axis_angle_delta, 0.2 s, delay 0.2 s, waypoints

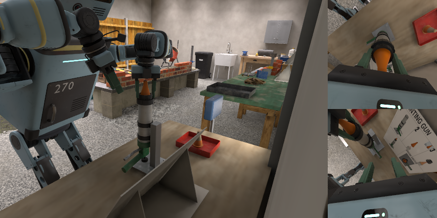R 416 -109 400, 24 35 -90, 82 -58 -1, 50. L 424 76 332, 0 -1 -100, 80 60 0, 54. Base. Camera 815 -638 558, -37 87 -33, 91 41 4

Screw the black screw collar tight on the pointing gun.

right position: 0.0 0.1 0.0; rotation: -0.82 0.54 -0.18 0.3
left position: 0.0 0.1 0.1; rotation: 0.06 0.21 -0.98 1.1; gripper: 8.5
base: -0.1 0.0 0.0
